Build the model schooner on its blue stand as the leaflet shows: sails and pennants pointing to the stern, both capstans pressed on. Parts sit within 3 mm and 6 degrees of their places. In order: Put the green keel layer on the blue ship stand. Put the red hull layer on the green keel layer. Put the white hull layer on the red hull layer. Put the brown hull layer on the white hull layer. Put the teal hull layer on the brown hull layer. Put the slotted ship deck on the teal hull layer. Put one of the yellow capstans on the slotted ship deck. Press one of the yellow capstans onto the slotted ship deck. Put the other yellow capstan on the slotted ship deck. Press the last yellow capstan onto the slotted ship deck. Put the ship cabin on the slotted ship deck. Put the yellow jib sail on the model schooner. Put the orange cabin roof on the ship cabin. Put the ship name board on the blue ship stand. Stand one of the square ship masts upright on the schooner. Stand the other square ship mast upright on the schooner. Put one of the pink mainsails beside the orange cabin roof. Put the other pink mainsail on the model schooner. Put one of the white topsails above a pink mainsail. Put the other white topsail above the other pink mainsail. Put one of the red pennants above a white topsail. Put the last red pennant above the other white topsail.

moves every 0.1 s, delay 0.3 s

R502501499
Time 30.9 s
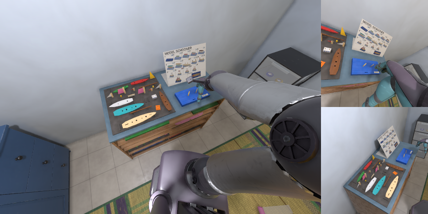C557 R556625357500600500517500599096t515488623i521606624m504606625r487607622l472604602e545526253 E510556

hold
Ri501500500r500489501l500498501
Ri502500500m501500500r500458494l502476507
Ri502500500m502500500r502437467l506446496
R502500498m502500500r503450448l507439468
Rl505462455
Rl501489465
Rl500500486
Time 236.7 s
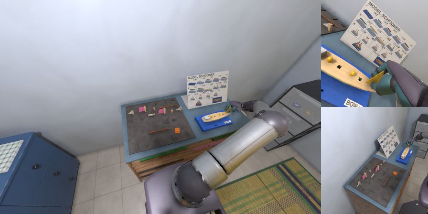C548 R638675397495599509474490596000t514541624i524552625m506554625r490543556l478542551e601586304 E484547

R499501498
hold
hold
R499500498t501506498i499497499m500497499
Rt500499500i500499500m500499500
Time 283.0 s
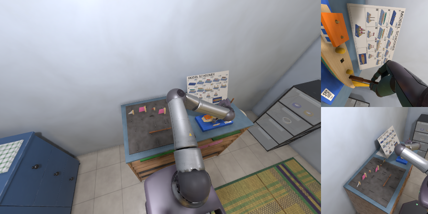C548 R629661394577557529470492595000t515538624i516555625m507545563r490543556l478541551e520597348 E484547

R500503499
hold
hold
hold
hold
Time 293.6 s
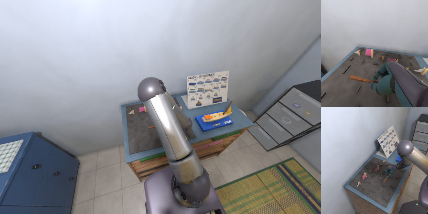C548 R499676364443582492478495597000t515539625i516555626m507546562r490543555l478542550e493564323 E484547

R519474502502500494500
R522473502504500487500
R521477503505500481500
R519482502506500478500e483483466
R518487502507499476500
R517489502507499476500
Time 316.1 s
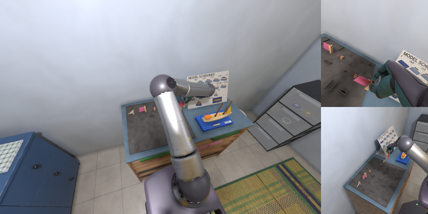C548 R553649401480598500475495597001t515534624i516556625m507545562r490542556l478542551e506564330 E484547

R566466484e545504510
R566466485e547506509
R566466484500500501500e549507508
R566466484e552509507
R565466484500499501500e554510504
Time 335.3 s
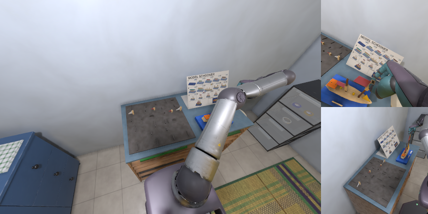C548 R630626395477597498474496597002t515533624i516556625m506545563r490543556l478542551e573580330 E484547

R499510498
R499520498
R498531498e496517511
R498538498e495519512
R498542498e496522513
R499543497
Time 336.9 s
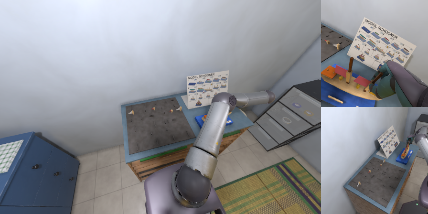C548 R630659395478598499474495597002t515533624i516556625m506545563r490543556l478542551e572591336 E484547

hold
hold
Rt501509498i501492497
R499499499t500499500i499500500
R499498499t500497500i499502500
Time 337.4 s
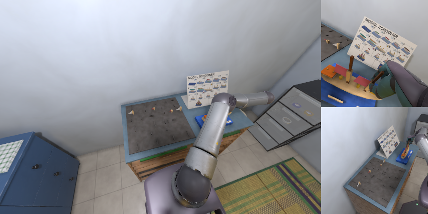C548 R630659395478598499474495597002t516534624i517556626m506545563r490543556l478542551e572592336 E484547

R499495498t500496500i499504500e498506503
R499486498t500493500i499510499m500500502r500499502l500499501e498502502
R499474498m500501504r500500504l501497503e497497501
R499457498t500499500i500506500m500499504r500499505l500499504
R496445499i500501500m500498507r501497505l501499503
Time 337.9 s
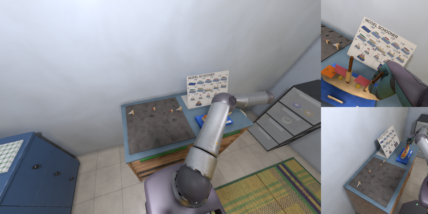C548 R630658395478598499475495597009t515529624i515561626m506545563r490543556l478542551e572591336 E484547

R486447502500500499500r500498504l501500505
R472458506500500498500m500501504r500498503
R456483511500500497500m500500502r500500502l500500504e454482514
R444505515501500496500m500500502r500500502e443486518
R437521516501500496500e437492519
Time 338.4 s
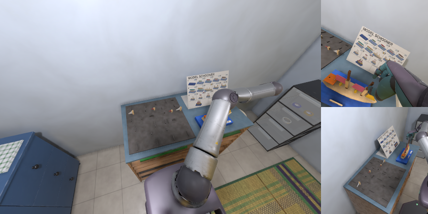C548 R627640396479598499474495597012t515527624i515567625m507543571r490540564l479539558e568582334 E484547

R434527517501500495500m500500502e437495517
R434530517501500495500r500500501e438499514
R433531517501500495500e440501511
R433531517501500495500e442503508
R433531517501500495500e444506506
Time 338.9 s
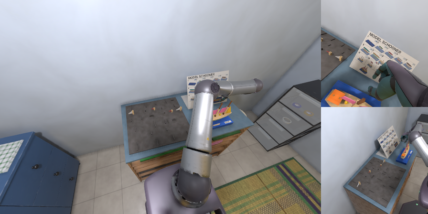C548 R604646403484599501474495597012t515527624i515566625m507543574r490540566l478539560e545576340 E484547

R433531517501500495500e446508504
R433531517501500495500e448510503
R434531518501500495500e450512501
R434531518501500495500e452515500
R434531518501500495500e453518499
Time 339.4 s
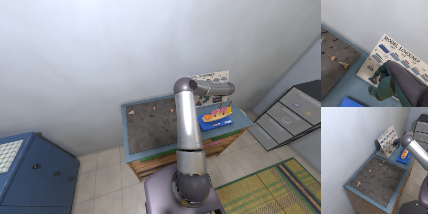C548 R578658411491600502474495596012t515527624i515566625m507543574r490540566l478539560e523575341 E484547

R436532517501500496500e456519498
R444533514501500496500e464522500
R457534510501500497500e473525503
R473530506
R487525503
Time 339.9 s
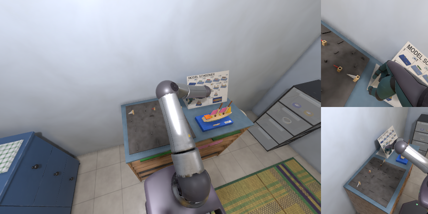C548 R553670418497600503474496596012t515527624i515566625m507543574r490540566l478539560e505579339 E484547

R496517500
R499511499
R500507499
R500505499
hold
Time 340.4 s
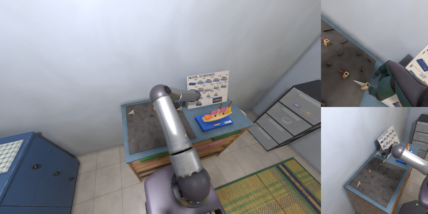C548 R546679420499600504474496596012t515527624i515566625m507543574r490540566l478539560e501584340 E484547

hold
hold
R501500498
hold
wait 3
R502500499
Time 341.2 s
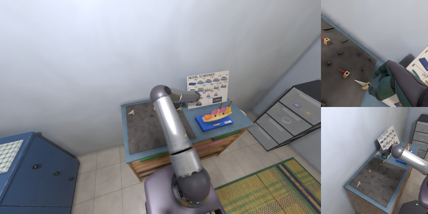C548 R546680420498600504474496596012t515527624i515566625m507543574r490540566l478539560e501584340 E484547

hold
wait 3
R501508498
R501514499
R501520499
R501520499
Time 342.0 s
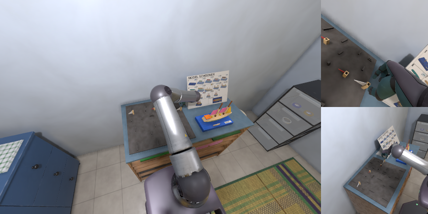C548 R547680420498600504474496596012t515527624i515566625m507543574r490540566l478539560e502584340 E484547

R501517498
R501512498501500500500
R501508498
hold
hold
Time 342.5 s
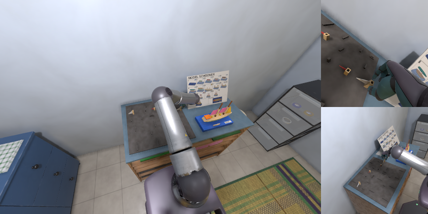C548 R547687420498600504474496596012t515527624i515566625m507543574r490540566l478539560e503588342 E484547

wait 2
R499500499t500504500i500496500
hold
Rt500504500i500496500
R499500498t499503500i500495500
Rt499503500
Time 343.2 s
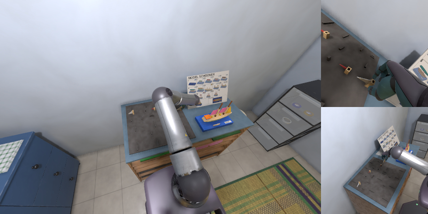C548 R547688420498600505474495596009t515529624i515565625m507543574r490540566l478539560e503589342 E484547

Rt500503500i501495500
Rt500504500
Rt501503499i501496499
Rt501509497i501491496m500500497r500501498l501500498
Rt502515495i503485494r500500497
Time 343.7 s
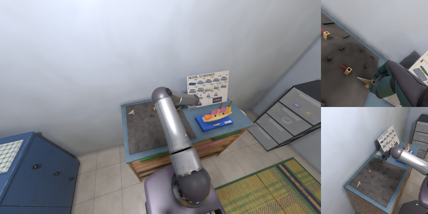C548 R547688420498600505474495596003t515533624i516559626m507543574r490540566l478539560e503588342 E484547

R501495499t502516494i503485494m500500497r500500497l501500497
R501488499m500500497r500500497e497503500
R500479499i501485494m500500497r500500497l500500498
R500473498m500500497r500500497l500500498
R505471496m500500497r500500497l500500498
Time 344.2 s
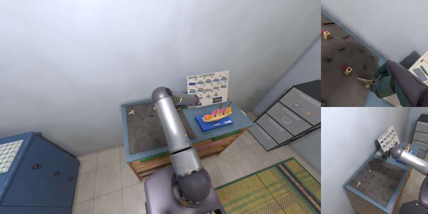C548 R547688420499600505474495596001t515535624i517557625m507544572r490540564l479540557e503588342 E484547

R512471492
R525468487m500500497r500501497l500501498
R536463481e514487499
R545460476500500499500m500500497l500501498
R550458473
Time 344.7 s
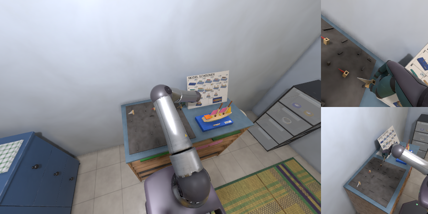C548 R549677419499600505474495596001t515535624i516557625m507544567r490540559l479540554e503581339 E484547

R552457473m500501498r499501499l500501498
R552457473500499500500
R552457473e528489499
R552457473r500502499e528491499
R552457472500499499500e528492499
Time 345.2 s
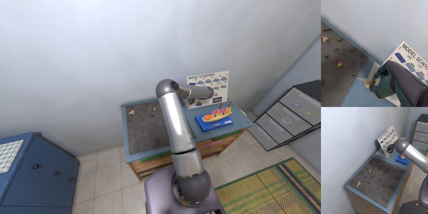C548 R566661410500600505474495596001t515535624i516557625m507544563r490541557l478541551e512572337 E484547

R551457472e530491498
R551457472e531492498
R551457473e533494498
R552457472e534495498
R551459473e535497497
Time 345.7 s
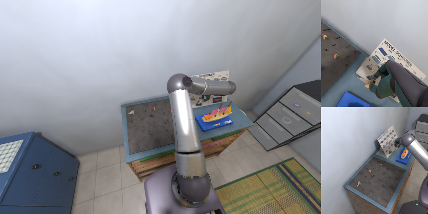C548 R586644400500600505472495596001t515535623i516557625m507545563r490543556l478542551e523566335 E484547

R545469475501500500500e532501499
R537483479
R524498486
R513509492
R505511496
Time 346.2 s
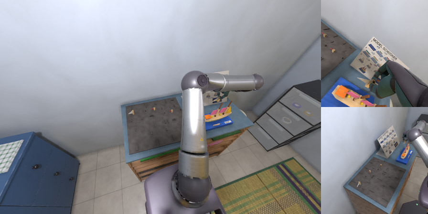C548 R605629391500600506472495596001t515535623i516557625m507545563r490543556l478542551e536563333 E484547

hold
hold
hold
hold
hold
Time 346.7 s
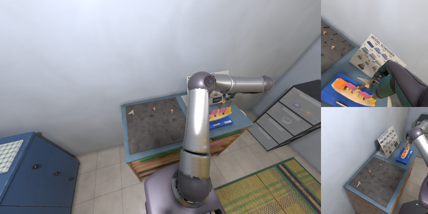C548 R610630388500600506472494596001t515535623i516557625m507545563r490543556l478542551e539564333 E484547

hold
R499500499
R498500499
hold
hold
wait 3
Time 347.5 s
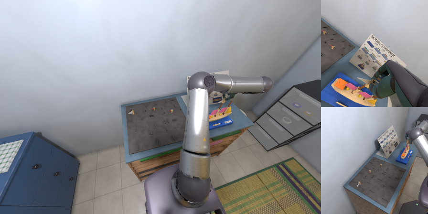C548 R610631389500600506472494596001t515535623i516557625m507545563r490543556l478542551e539564333 E484547

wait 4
R499502498
R498503498
R498504498
R498505498
R499506498
R500506498
R500504498
hold
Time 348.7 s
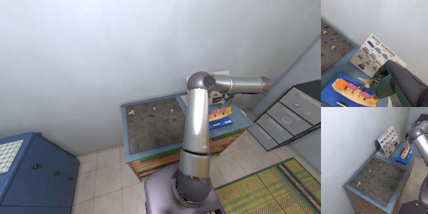C548 R609632389500600506472494596001t515535623i516557625m507545563r490543556l478542551e539564333 E484547

R500501498501501499500
hold
hold
R499500499500500500500
R499501499
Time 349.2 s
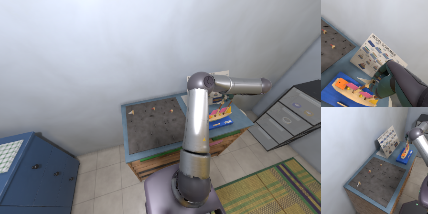C548 R610633388500600506473494596001t515535623i516557625m507545563r490543556l478542551e539564334 E484547

R499508499
R500516499
R500525499e501516511
R501530499e502519513
R500531499
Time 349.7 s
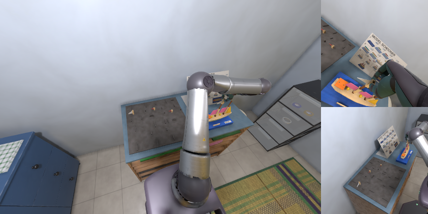C548 R609634389501600506473494596001t515535623i516557625m507545563r490543556l478542551e539565334 E484547

R500528498
R500522498
R500516498
R500509499500500500500
hold
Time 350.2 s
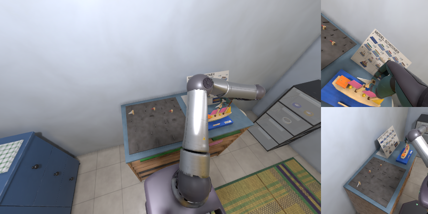C548 R610645389500600506473494596001t515535623i516557625m507545563r490543556l478542551e540569337 E484547

hold
hold
Rt501512497i502488496
R500499498t500504499i500496499
R500498498t500499500i500501500
R499495498t500497500i499503500
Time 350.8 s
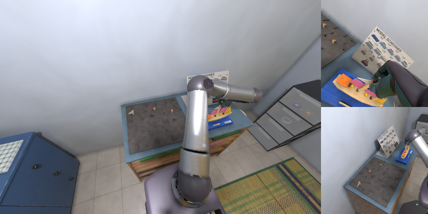C548 R610648389500600506473494596001t515535624i516557625m507545563r490543556l478542551e541570337 E484547

R497487499t500495500i499505500
R491479500t500494500i499507500m500499505r500498504l500499504
R473482502t500496500m500499504r500499503l500499503e472492497
R452490504i500503500m499499508r500498507l501498505e456490496
R435499506r500499504l500500503e444490494
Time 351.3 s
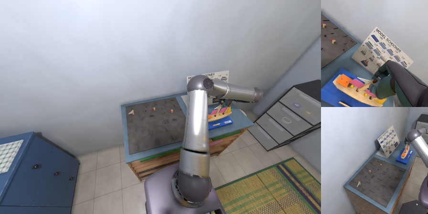C548 R609646389500600506473494596008t515530624i515562625m507545563r490543556l478542551e539569336 E484547

R427502507m500501504r500500504l500500503e440489490
R424505507m500500502r500500502l500500503e440491487
R424506506499500501500m500500502r500500502l500500502e442493485
R424508507m500500502r500500502e444495483
R425509507m500500502r500500502l501500501e447497481
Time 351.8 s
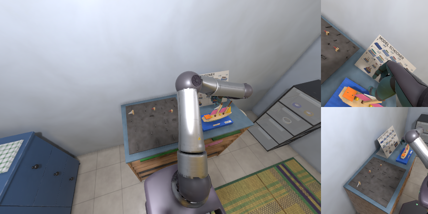C548 R592642391500600506473494596012t515528624i515567625m506543571r490541563l478540556e525563333 E484547

R425509507r500499501e449499480
R425509507e451501479
R425510507l500499501e453504479
R425511507e455506478
R426512507500501500500e458509479
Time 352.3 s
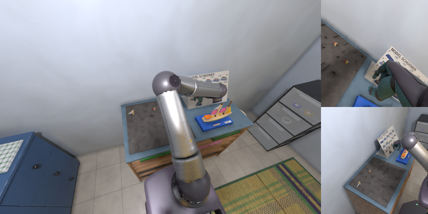C548 R560645395500600506473495596012t515527624i515566625m506543574r490540566l479540559e500559323 E484547

R426512507e460511480
R426514507e462513481
R426514507e464516483
R426515507500500501500e466518484
R426516507e467520486
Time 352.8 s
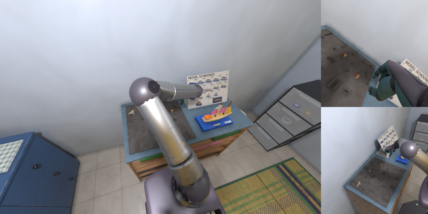C548 R530650398500600505474495596012t515527624i515566625m506543574r490540566l478539560e484559312 E484547

R426516507e469522488
R427517507e470525490
R427518507e471527491
R427518507e472530493
R427519507e474532495
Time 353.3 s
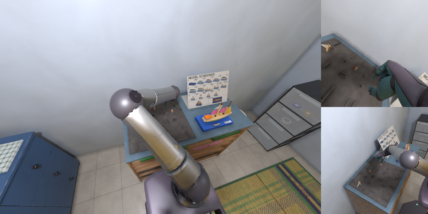C548 R501656402499600505474495596012t515527624i515566625m506543574r490540566l478539560e472564303 E484547

R428519507e474535497
R428520507e475538499
R428521507500500501500e476541500
R429522507e477546502
R431523507e478550503
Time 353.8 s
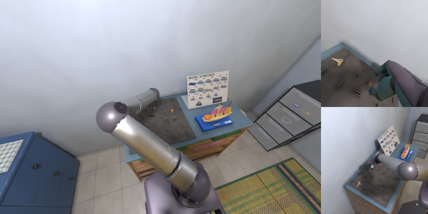C548 R472663405499600505474495596012t515527624i515566625m506543574r490540566l478539560e462573297 E484547

R440526506
R452529504
R471528502
R486523500
R496516499
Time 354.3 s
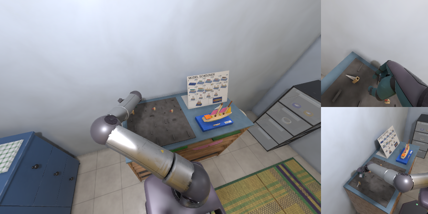C548 R445672408499600504474495596012t515527624i515566625m506543574r490540566l478539560e454588296 E484547

R500510499
R502506499
R502504499
hold
hold
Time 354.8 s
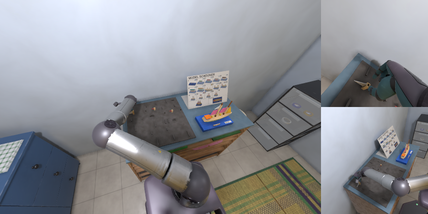C548 R439680408499600505474495596012t515527624i515566625m506543574r490540566l478539560e453592297 E484547

hold
R503507499500501500500
R504513499
R504519499e500522513
R504519499e500522512
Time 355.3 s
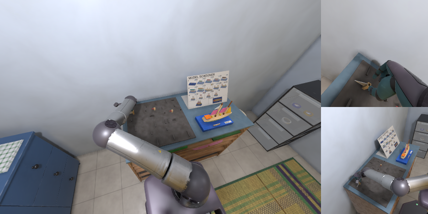C548 R439681409499600505474495596012t515527624i515566625m506543574r490540566l478539560e453593297 E484547

R503516498
R502512498
hold
hold
hold
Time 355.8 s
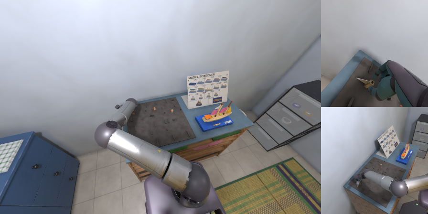C548 R440687408499600504475496597012t515527624i515566625m506543574r490540566l478539560e453596298 E484547

R502500499
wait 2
Rt500504500i500496500
hold
Ri500495500
Rt500503500i500495500
Ri500495500
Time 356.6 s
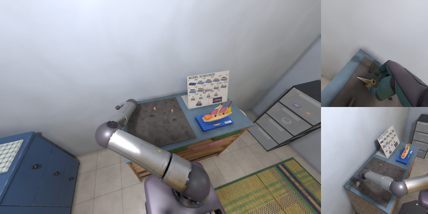C548 R440688409499600504475495597009t515529624i515565625m506543574r490540566l478539560e453597299 E484547

Rt500503500i500495500
Rt500503500
Rt500499500i500498499
Rt501505498i502492497m500500499r500500499l501500499
Rt501512496i502486495m500500497r500500497l501500497
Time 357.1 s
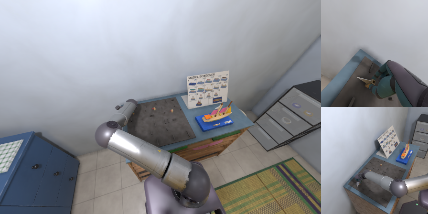C548 R440688409499600504475495597003t515533624i516559626m506543574r490540566l478539560e453597299 E484547

Rt502517495i503484494
Rm500500497r500500497l501500497
R502496499i503484494m500500497r500500497l501500497
R502490499m500500497
R502483499m500500497r500500497l500500498
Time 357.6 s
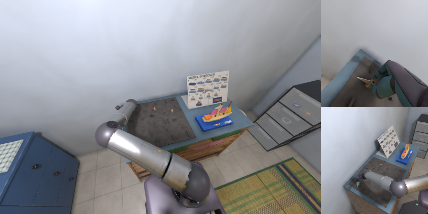C548 R440688409499600504475495597001t515534624i516557625m506543572r490540563l479539557e453597299 E484547

R502476498m500500497r500501497l500500498
R506473498
R513474498m500500497r500501498l500501498e504493504
R527476497e507488507
R544478496e511482510
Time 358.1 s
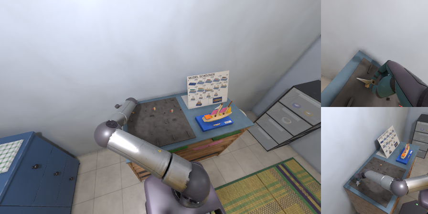C548 R440683409499600505475495597001t515534624i517557625m507544567r490540559l479539553e453593297 E484547

R559479495m500501498r499501499l500501499e517475515
R568480494e520473518
R571480493500499500500e522475519
R573480493r500502499l500501499e522478520
R573480493e522482521
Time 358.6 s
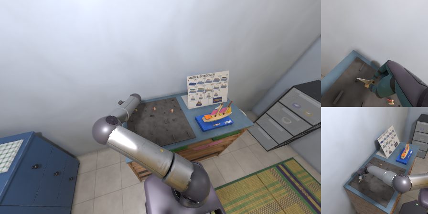C548 R453674408499600505475495597001t515534624i517557625m507544564r490541557l478541552e458582298 E484547

R573480493e523484522
R573480493e523486522
R573480493e525488524
R573480493e525490525
R573480493
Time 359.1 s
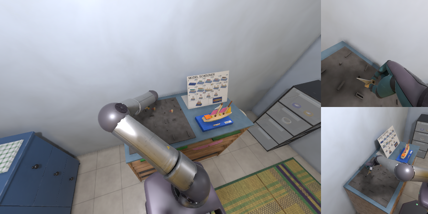C548 R481666406499600505474495596001t515534624i517557625m507545563r490543556l478542551e467571303 E484547

R573481492
R572480493500499499500e529494527
R573481492t503515495e530497528
R572480493e531499529
R573480493e534500530
